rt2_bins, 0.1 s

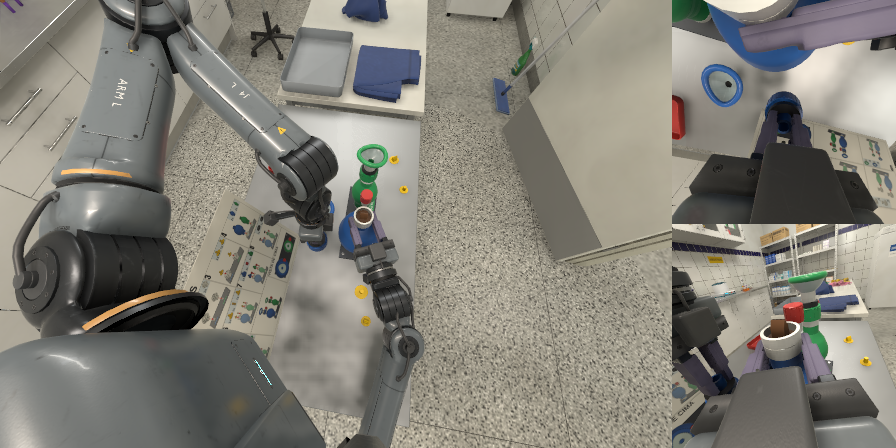R 406 183 953, 43 90 0, 90 -43 0, 47. L 299 242 910, 0 1 -100, -71 -70 0, 20. Base. Head 49 67. Camera 198 44 1507, 25 29 -92, 76 -65 0

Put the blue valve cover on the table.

0 128 128 128 128 128 128 156 121 121 110 128 127 124 254 128 128 128 128 128
